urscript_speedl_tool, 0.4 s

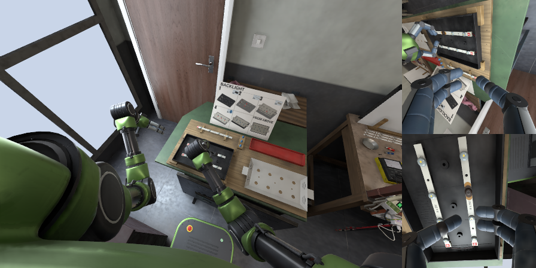R 10 787 389, 1 100 3, -40 3 -92, 21, tips 0 -19 129, 12 18 131, -12 19 131. L -223 670 497, 68 73 6, -65 56 52, 22, tips 0 20 146, 12 -19 146, -12 -19 146. Base. Camera 1710, 0 82 58, 100 0 0

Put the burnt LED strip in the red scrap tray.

speedl(in_tool([-0.003, 0.002, 0.037, 0.01, 0.01, -0.02]), a=5) # right
rq_move(214) # right
set_thumb([0.000, 0.000, 0.000]) # right
set_index([0.000, 0.000, 0.000]) # right
set_middle([0.000, 0.000, 0.000]) # right
speedl(in_tool([-0.002, 0.013, -0.026, 0.01, -0.04, 0.03]), a=5) # left
rq_move(211) # left
set_thumb([0.000, 0.000, 0.000]) # left
set_index([0.000, 0.000, 0.000]) # left
set_middle([0.000, 0.000, 0.000]) # left
set_base([0.000, 0.000, 0.000])
